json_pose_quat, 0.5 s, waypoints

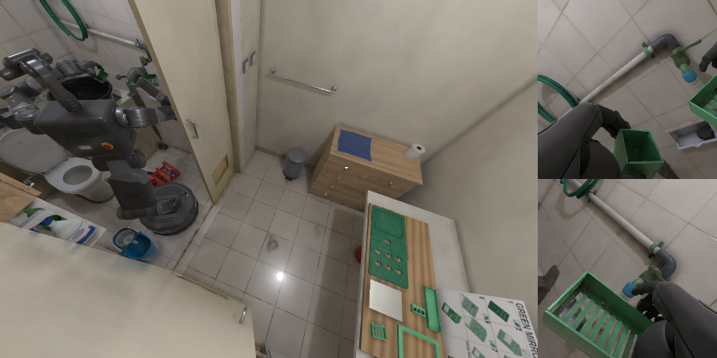R 593 -98 1150, 46 6 -89, 88 14 46, 84, tips 16 5 125, 22 119 117, 3 89 125, -13 88 121, -28 89 109. L 552 123 1211, 45 -6 -89, -88 15 -46, 42, tips 16 -17 124, 23 -74 125, 7 -74 125, -10 -43 56, -22 -41 51. Base. Camera -884 -704 1964, 51 -18 -84, -19 -98 9
{"right": {"position": [0.593, -0.098, 1.150], "rotation": [0.158, 0.634, 0.737, 0.176], "gripper": 0.084, "thumb": [0.016, 0.005, 0.125], "index": [0.022, 0.119, 0.117], "middle": [0.003, 0.089, 0.125], "ring": [-0.013, 0.088, 0.121], "little": [-0.028, 0.089, 0.109]}, "left": {"position": [0.552, 0.123, 1.211], "rotation": [0.157, -0.627, 0.742, -0.175], "gripper": 0.042, "thumb": [0.016, -0.017, 0.124], "index": [0.023, -0.074, 0.125], "middle": [0.007, -0.074, 0.125], "ring": [-0.010, -0.043, 0.056], "little": [-0.022, -0.041, 0.051]}, "base": [0.000, 0.000, 0.000]}

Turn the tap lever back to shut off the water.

{"right": {"position": [0.592, -0.098, 1.151], "gripper": 0.069, "thumb": [0.014, 0.027, 0.123], "index": [0.022, 0.118, 0.117], "middle": [0.004, 0.078, 0.124], "ring": [-0.012, 0.080, 0.121], "little": [-0.028, 0.090, 0.109]}, "left": {"position": [0.552, 0.123, 1.212], "gripper": 0.027, "thumb": [0.017, -0.055, 0.112], "index": [0.021, -0.056, 0.120], "middle": [0.006, -0.057, 0.118], "ring": [-0.010, -0.043, 0.055], "little": [-0.021, -0.041, 0.051]}}
